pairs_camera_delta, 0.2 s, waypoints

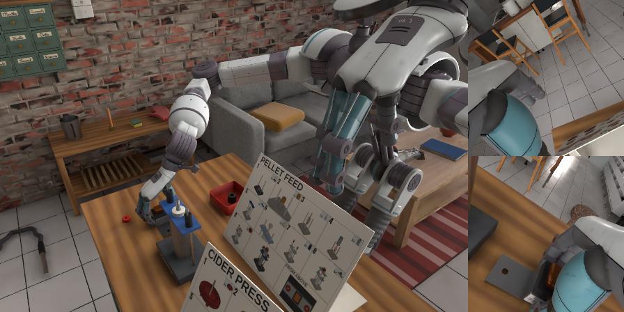R -253 201 1173, 3 87 50, -85 29 -45, 48, tips 22 23 153, 34 91 154, 9 91 154. L 156 -4 425, 3 86 51, 76 -35 55, 119, tips 21 14 152, 30 -130 154, 6 -130 154. Base. Camera 793, -3 -86 -51

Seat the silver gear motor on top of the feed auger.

R: position x=+0 y=+0 z=+0 grip=-18 thumb thumb_x=+2 thumb_y=+26 thumb_z=-5 index index_x=-1 index_y=-13 index_z=-2 middle middle_x=-1 middle_y=-11 middle_z=-3 | L: position x=+0 y=+0 z=+0 | base forward=+0 left=+0 turn_left=+0.0
